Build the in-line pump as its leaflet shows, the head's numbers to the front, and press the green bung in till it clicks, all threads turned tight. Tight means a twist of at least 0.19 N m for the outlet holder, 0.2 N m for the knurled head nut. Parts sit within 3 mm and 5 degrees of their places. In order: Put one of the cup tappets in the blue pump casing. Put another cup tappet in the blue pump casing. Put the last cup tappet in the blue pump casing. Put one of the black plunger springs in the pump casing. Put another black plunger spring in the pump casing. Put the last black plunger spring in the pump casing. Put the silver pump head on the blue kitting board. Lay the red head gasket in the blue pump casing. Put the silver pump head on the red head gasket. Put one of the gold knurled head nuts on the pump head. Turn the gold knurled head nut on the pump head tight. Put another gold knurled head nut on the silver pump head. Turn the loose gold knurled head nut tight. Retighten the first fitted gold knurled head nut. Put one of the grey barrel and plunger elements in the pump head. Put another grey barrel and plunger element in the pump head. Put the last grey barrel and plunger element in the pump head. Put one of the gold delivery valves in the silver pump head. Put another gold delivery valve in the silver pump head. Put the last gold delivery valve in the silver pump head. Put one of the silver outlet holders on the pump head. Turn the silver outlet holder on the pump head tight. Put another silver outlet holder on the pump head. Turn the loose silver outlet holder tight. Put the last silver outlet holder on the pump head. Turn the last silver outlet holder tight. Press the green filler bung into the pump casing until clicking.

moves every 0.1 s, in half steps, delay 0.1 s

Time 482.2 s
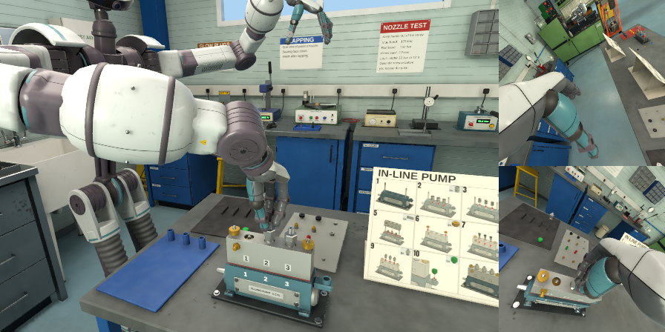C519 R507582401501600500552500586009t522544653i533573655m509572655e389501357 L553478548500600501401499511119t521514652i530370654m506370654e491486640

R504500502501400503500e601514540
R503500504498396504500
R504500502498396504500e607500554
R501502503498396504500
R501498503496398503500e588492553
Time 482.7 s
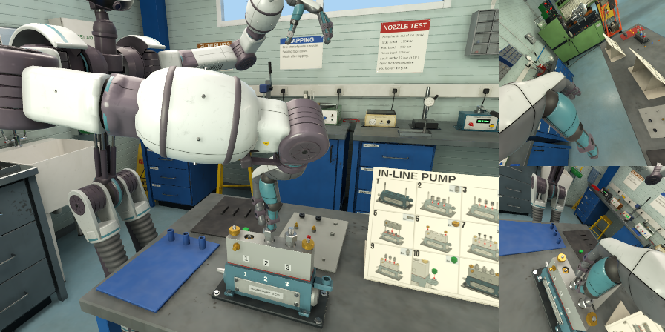C519 R508582401502600501455500589009t522544653i533573655m509572655e417505370 L554478548499600501401499511119t521514652i530370654m506370654e491486640

R501500503496430504500
hold
R498502499498494504500
R499500497
hold
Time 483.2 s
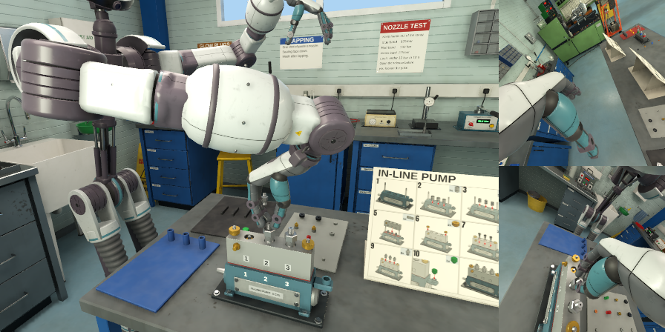C519 R508582401500600501423500563009t521543653i533573655m509572655e425504375 L553479548499600501401499511119t521514652i530370654m506370654e491486640

hold
R499510502
R499520502498504499500
R500518500498536499500e479508485
R499514497500576500500e448508465
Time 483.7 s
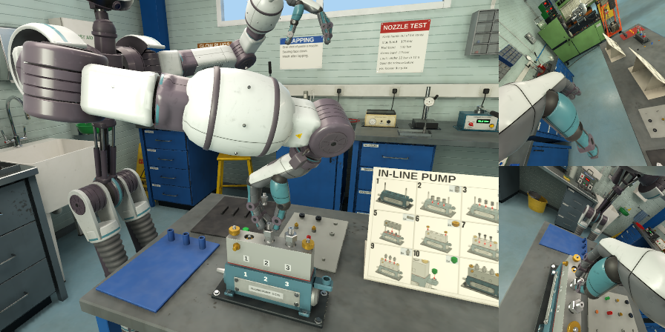C519 R508584402500600500423500564009t522543653i533573655m509571654e425505375 L553478548499600501401499511119t521514652i530370654m506370654e491486640

R498512495500598500500e421508451
R498512495501604498500m501503503e405506448
R498512495501606498500t500502500e396502448
R496512494501606498500t500503499m501504503e394496453
R496514496501600498500m500504503e399490460
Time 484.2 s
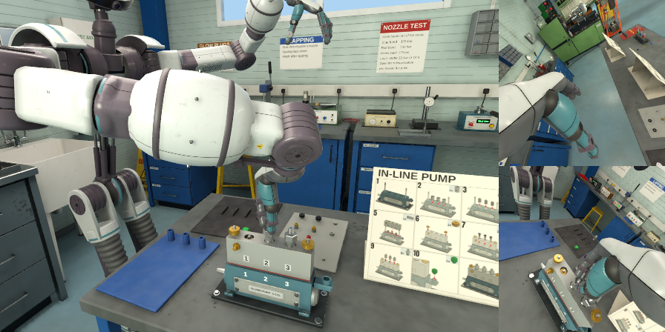C519 R508584402500600499497501600009t522542654i533573655m509571653e406505364 L553478548499600500401499511119t521514652i530370654m506370654e491486640

R496514496501592498500e411482468
R496514498503582499500e429478477
R496514498503570499500t500503500m500505504e445476484
R496514498501562498500t500504499e461472489
R496514498500558500500e472470493
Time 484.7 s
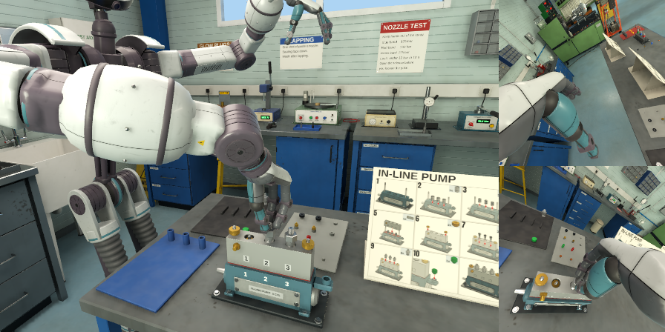C519 R508584402500600500570500571009t521543653i533573655m509571653e386499356 L553478548499600500401499511119t521514652i530370654m506370654e491486640

R496514498500554500500m501506504e484470496
R496516500502552501500m501506504e487480498
R496516500502552501500m501507504e486506497
R496516500501550503500e486526497
R496516500499554502500m500507504e495528497
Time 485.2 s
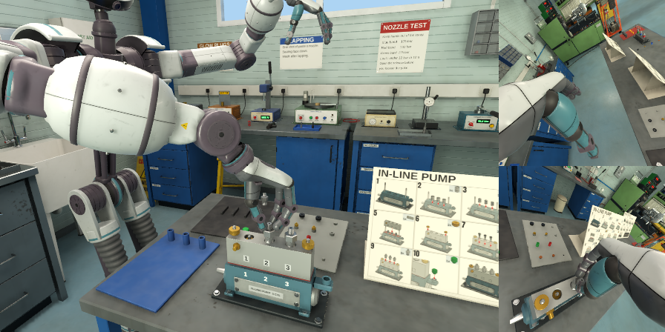C519 R507584402501600500597499524008t521543653i533573655m509571654e380495355 L553479548499600500401499511119t521514652i530370654m506370654e491486640

R497516501499558502500e504520500
R499518502500562500500e514520503
R500516500502566501500e524518505
R498516499501576503500e542518510
R500518500501586503500t501503500e563518516
